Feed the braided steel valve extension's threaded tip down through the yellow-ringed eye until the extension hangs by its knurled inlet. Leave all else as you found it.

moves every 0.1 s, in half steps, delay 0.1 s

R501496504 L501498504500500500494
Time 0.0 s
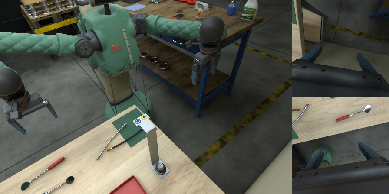C543 R378631357500600500419500441110e283572442 L548627405500600500581500559110e586623514

R506492501499500496500 L485498499500504500500e492490491
R513486495496502491500 L462502493498508500487e493464493
R526476489495504483500 L432504487498514500500e486440489
R540466484491506475500 L411504483496520501494e475426478
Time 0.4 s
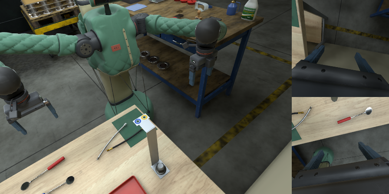C543 R381629356505600499419503442110e282573441 L543627404500600500583500556097e586620514

R551462480490508469500 L398510479496524501500e466424472
R557454477490508467500 L393510476496526501494e460442465
R557454477489508465500 L396512478496526501500e456478452
R559454476489508465500 L393514476494528501494e452506440
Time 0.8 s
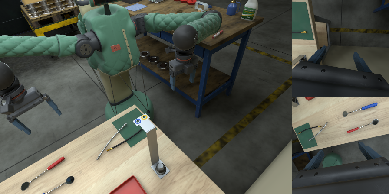C543 R393620350529595490418519446110e281578439 L519630398500600497592501538085e578603508

R559454476489508465500 L393516476494530501500e449514439
R559452476487508466500 L396518478494532501494e447514439
R553452477487508466500 L394518478494534501500e445518439
R545458481490506469500 L392520478494534501494e441520438
